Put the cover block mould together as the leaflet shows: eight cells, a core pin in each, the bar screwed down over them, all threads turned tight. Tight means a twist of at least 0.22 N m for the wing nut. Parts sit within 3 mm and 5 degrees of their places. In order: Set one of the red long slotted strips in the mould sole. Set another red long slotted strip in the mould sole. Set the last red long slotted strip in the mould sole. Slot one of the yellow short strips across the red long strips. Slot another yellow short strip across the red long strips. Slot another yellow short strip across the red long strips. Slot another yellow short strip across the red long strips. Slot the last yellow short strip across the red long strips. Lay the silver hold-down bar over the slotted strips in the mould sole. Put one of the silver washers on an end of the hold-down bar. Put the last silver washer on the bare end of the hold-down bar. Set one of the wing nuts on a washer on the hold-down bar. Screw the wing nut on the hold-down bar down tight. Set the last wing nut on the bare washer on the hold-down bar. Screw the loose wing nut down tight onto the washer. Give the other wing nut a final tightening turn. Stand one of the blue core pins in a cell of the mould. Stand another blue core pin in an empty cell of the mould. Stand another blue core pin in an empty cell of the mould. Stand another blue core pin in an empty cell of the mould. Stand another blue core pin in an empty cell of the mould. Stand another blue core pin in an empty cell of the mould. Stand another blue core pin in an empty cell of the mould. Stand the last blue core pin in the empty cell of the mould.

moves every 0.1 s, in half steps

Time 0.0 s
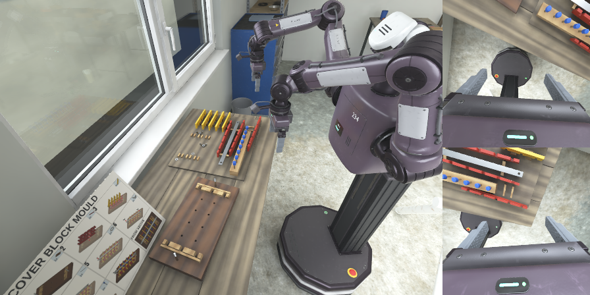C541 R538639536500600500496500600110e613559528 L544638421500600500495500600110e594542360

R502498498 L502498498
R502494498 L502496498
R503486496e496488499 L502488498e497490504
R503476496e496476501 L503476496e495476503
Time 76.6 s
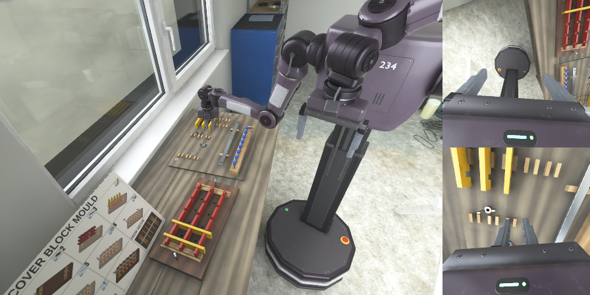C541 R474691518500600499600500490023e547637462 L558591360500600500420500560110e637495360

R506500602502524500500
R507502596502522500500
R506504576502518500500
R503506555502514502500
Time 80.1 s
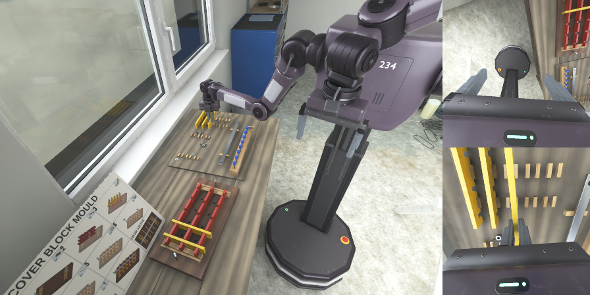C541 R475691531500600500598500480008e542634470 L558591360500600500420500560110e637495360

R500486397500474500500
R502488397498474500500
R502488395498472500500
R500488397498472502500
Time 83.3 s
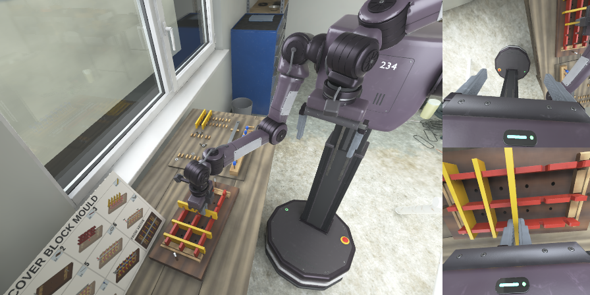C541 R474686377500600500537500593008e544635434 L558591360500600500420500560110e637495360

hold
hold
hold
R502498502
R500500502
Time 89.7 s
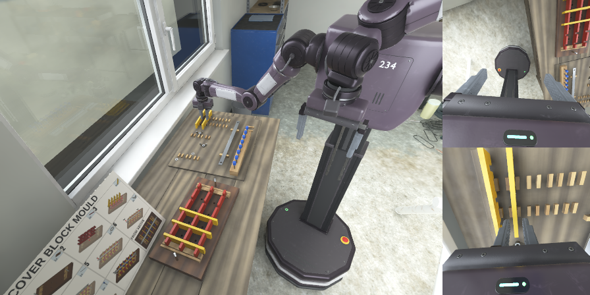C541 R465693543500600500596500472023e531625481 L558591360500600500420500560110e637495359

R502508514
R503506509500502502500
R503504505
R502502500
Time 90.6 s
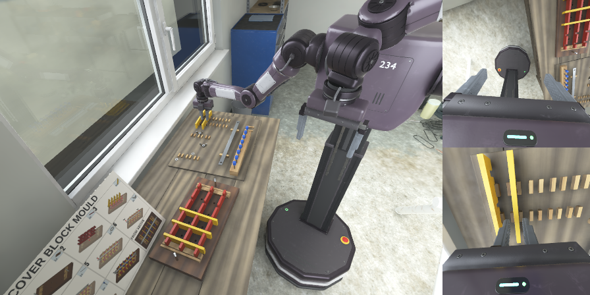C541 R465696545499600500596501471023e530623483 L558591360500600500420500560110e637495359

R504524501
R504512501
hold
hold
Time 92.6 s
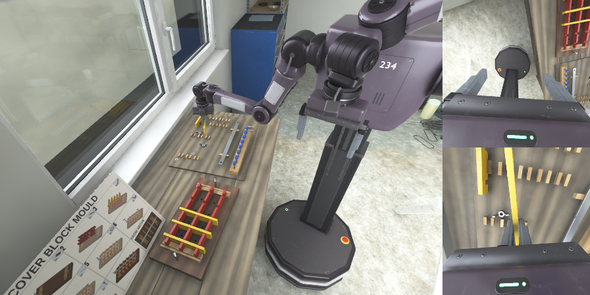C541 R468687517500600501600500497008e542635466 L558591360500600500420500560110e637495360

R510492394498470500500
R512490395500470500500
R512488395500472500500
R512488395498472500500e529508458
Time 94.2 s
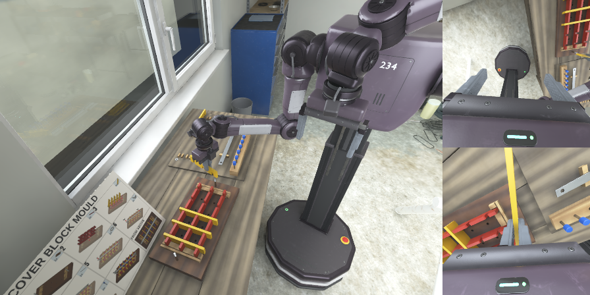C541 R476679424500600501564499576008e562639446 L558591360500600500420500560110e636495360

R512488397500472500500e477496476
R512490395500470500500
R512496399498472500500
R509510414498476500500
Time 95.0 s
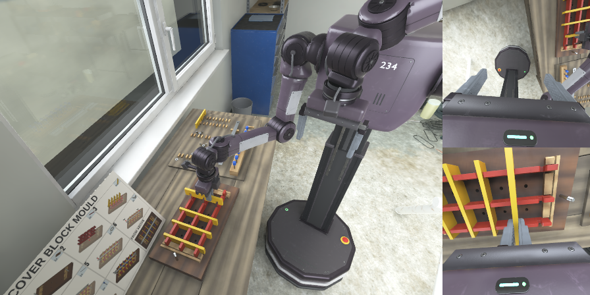C541 R479684391500600500537500593008e554638440 L558591360500600500420500560110e636495360

R502510500
R502504500
R504502501
hold
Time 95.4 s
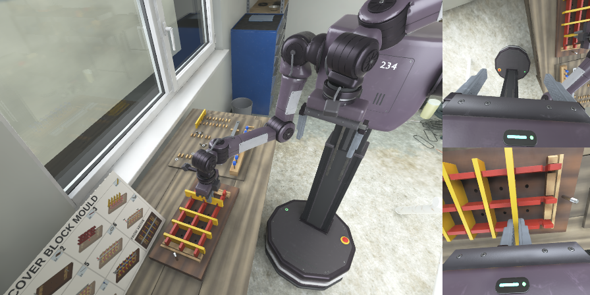C541 R479686390500600500537500593008e553638441 L558591360500600500420500560110e637495360

hold
R502498500
hold
R502498500
R502502500
R502506502498502502500
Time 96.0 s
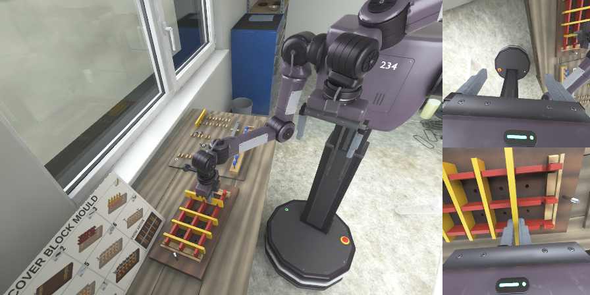C541 R479687390500600500537500593008e553638441 L558591360500600500420500560110e636495360

R502512502
R502518500
R502522500
R502524500
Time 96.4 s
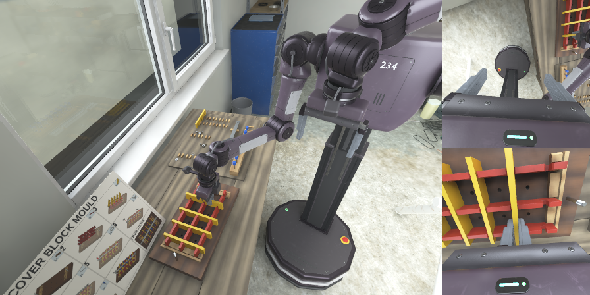C541 R479691391500600499538500593008e553638442 L558591360500600500420500560110e636495360

R502524500
R502522500
R502516500
R502510500
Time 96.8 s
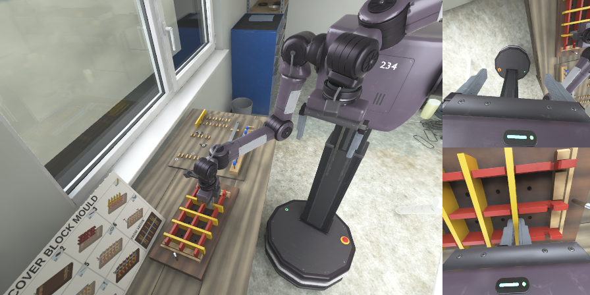C541 R479696391500600499538501593008e552638443 L558591360500600500420500560110e636495360

R504504501
R504500501
hold
hold
R502500500500500500512
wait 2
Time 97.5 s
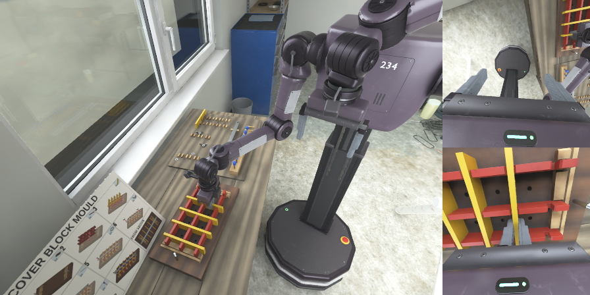C541 R479697391499600500538501593008e552638444 L558591360500600500420500560110e636495360

hold
hold
hold
R504494501
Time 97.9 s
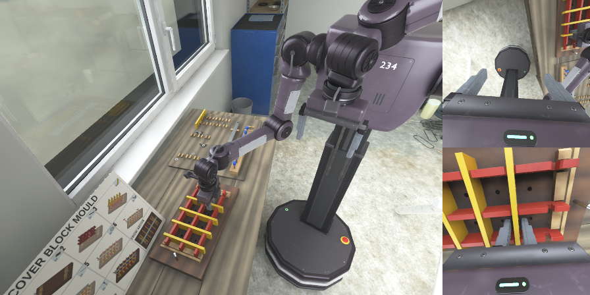C541 R479697391500600500538501593020e552638444 L558591360500600500420500560110e636495360

R504488501
R502480500
R502474500
R500468512500504500503
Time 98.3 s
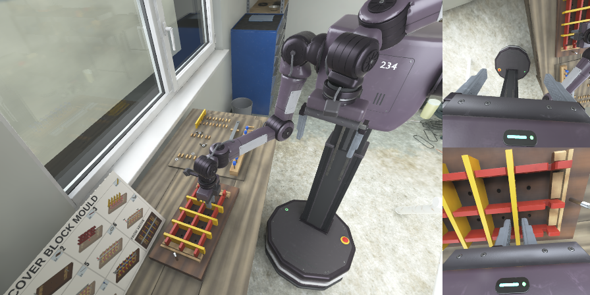C541 R479692391500600499538501593020e553638443 L558591360500600500420500560110e637495360

R495464534500510500500
R491470559500518500500
R487484581500524500500
R484496591500528500500
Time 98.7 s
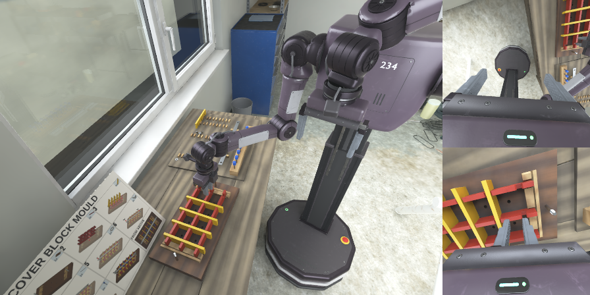C541 R476688405500600499551501586023e557639444 L558591360500600500420500560110e636495360

R481502594502530500500
R481502592502528500500
R481502594500528500500
R483504593500530500500
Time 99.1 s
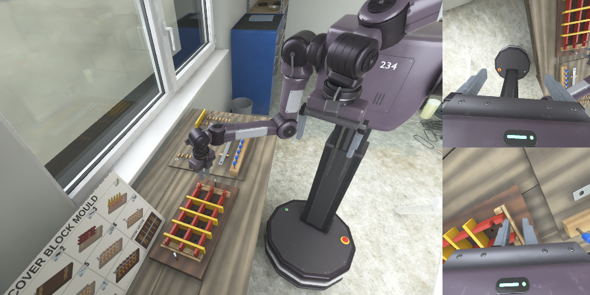C541 R471689426500600499569501572023e559639447 L558591360500600500420500560110e636495360

R483506593500530500500
R484512587502526500500
R487520573502522500500
R492524551500516500500
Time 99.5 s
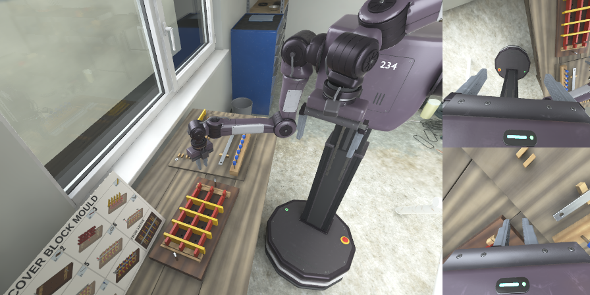C541 R468693443500600500582500558023e558639449 L558591360500600500420500560110e636495360

R496524526500508500500
R500518510
hold
hold
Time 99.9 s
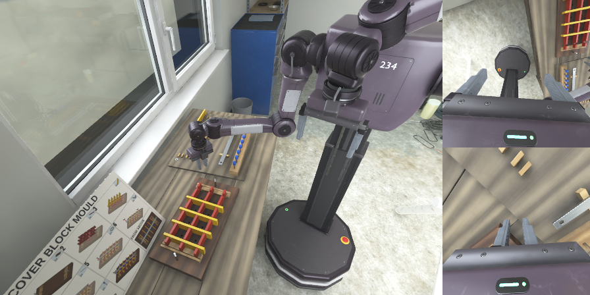C541 R467696446500600500583500556023e558639450 L558591360500600500420500560110e637495360

R502498498500500502500
R502498500
hold
B496498500
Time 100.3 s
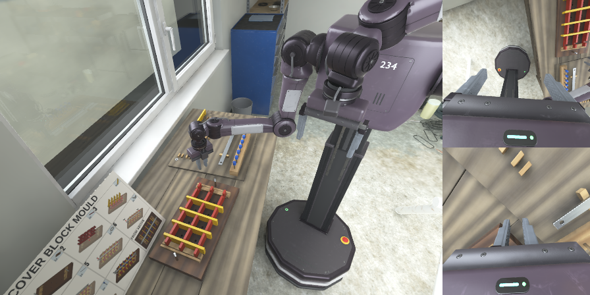C541 R467696446500600500583500556023e558639450 L558591360500600500420500560110e637495360

B484494500
B470489500
B461485500
R506496511 B462485499
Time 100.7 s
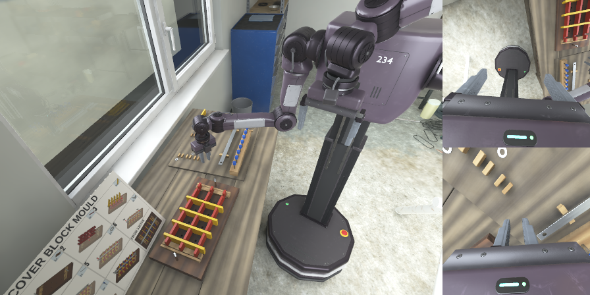C541 R471696460500600500583501556023e562639461 L562591374500600500420500560110e640495371

B471489499
B486495500
hold
hold
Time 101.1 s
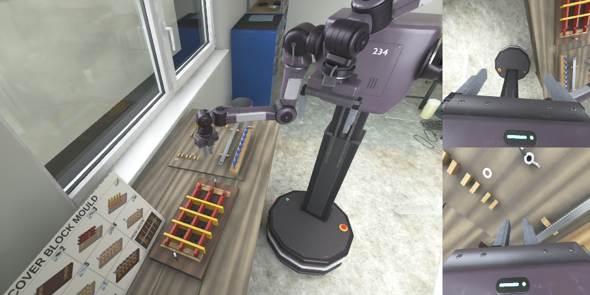C541 R473696466500600499583501556023e563639470 L564591380500600500420500560110e642495379

hold
hold
hold
hold
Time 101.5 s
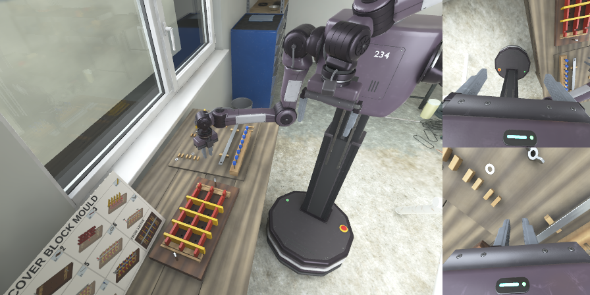C541 R473696465500600499583501556023e563639469 L564591379500600500420500560110e642495379

hold
hold
hold
R499496520500506500500
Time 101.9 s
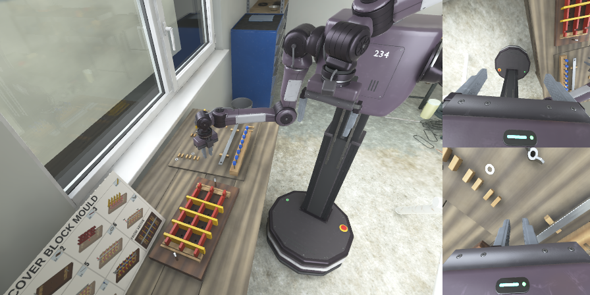C541 R473696465500600500583500556023e563639470 L563591379500600500420500560110e642495379

R495494548500514500500
R489494571500522500500
R484494589500528500500
R480492600500530500500
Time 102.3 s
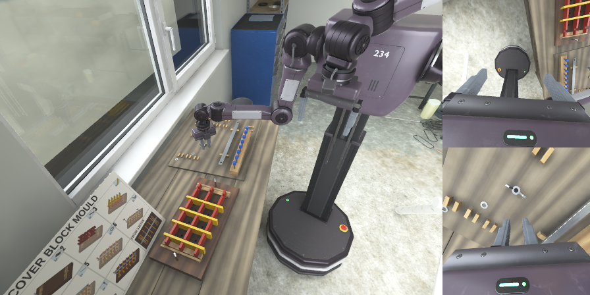C541 R469695482500600499592500540023e560639471 L564591379500600500420500560110e642495379

R480490604500532500500
R480490604502532500500
R479490606502532500500 L504498501
R479490606500532500500
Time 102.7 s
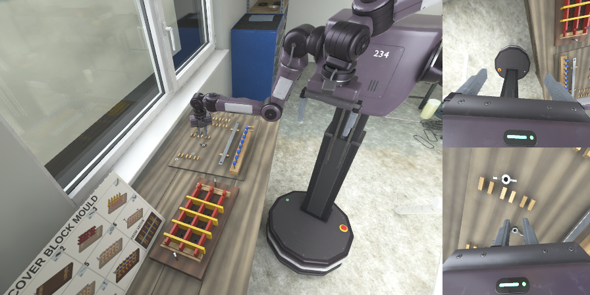C541 R464693505500600499599500516023e551637476 L563591379500600500420500560110e642495379

R479490606500534500500
R481490606502534500500
R481490606502532500500
R482492604502532502500
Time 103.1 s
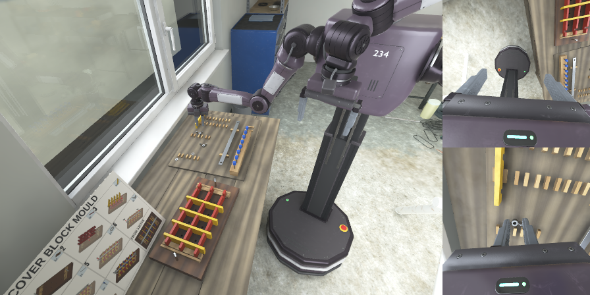C541 R459692529500600499600499490023e540632485 L563591379500600500420500560110e642495379

R483494597502530502500
R486496579502524500500
R489500559502518500500
R494506538502512500500
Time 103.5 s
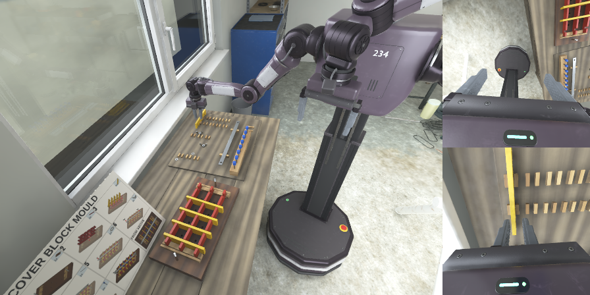C541 R455692545500600500596500474023e531624495 L563591379500600500420500560110e642495379

R499506522500508500500
R502506512
R503504507
R502504502
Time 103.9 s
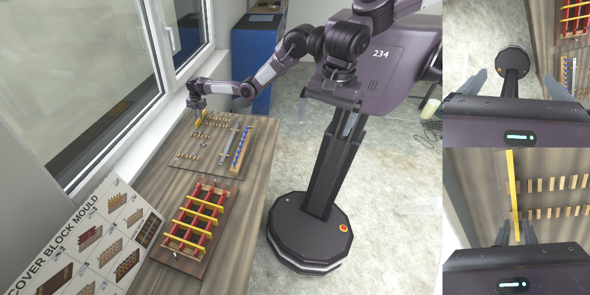C541 R455694547500600500596500471023e529622497 L563591379500600500420500560110e642495379

hold
hold
hold
R506510501
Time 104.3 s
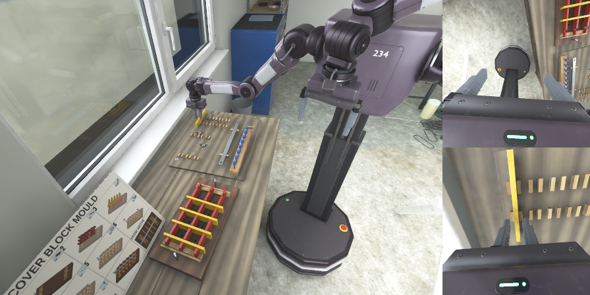C541 R455695547500600500596500471023e528622497 L563591379500600500420500560110e642495379

R506520503502502500500
R504520503
R502516500
R502510500
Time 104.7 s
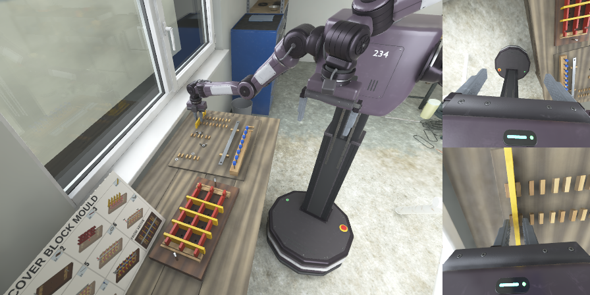C541 R455700548500600501596500470023e528621498 L563591379500600500420500560110e642495379

hold
R504498499
R504498499500500502477
hold
